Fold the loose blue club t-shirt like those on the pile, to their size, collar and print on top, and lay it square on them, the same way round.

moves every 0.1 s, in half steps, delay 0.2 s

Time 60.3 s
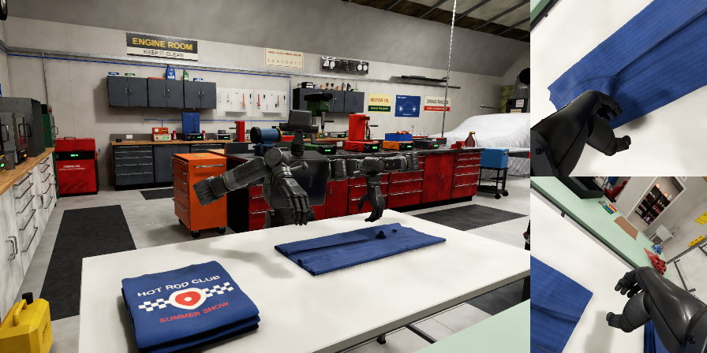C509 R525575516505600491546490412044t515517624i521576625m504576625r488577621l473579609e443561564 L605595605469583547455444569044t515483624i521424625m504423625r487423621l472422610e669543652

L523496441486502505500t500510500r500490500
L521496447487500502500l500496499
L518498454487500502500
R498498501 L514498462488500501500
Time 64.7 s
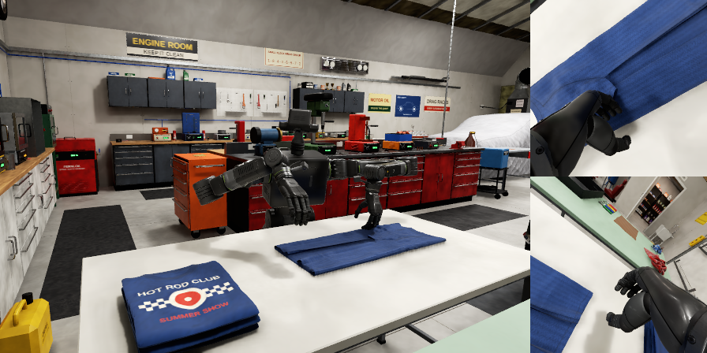C509 R525575516504600491546490412044t515517624i521576625m504576625r488577621l473579609e443561564 L602602604463582544463444574046t516481624i521422625m504419625r487421622l472419609e670548655

L464468489498530487500
L462468489495532486500e472460436
L462470489493532490500e472462446
L464474489492530493500e473474453
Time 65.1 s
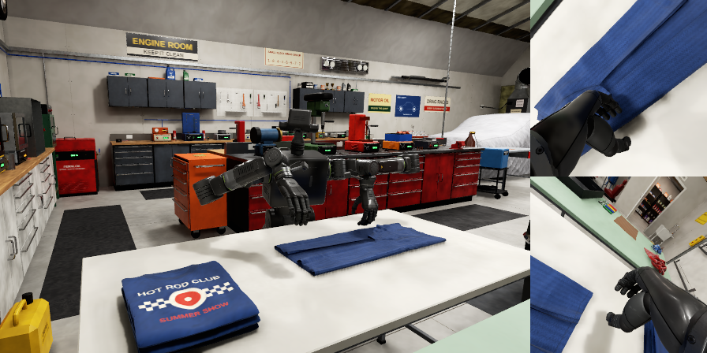C509 R525575515504600491546490412044t515517624i521576625m504576625r488577621l473579609e443561564 L597597602477585548471447580050t515485624i521420625m504420625r487420622l472417609e667543644

L467478489492528496500
L468482491492528499500
L471486491490526500500
L473484490488526501500
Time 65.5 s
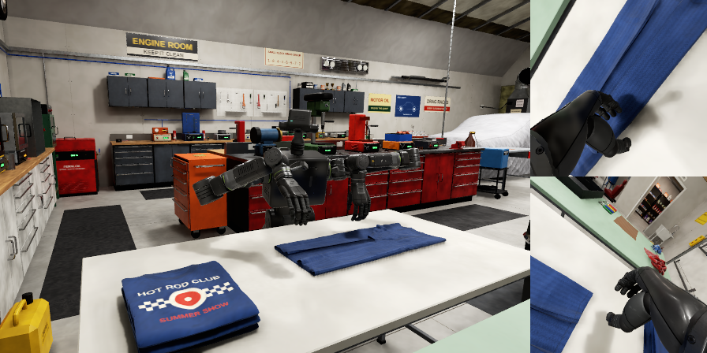C509 R525575515505600491546490412044t515517624i521576625m504576625r488577621l473579609e443561564 L590592599493588546486453587051t515486624i521420625m504420625r487420622l472417609e662537634

L472484489487526500500
L472484489486526501500
L472484489484528502500
L473486487485528503500
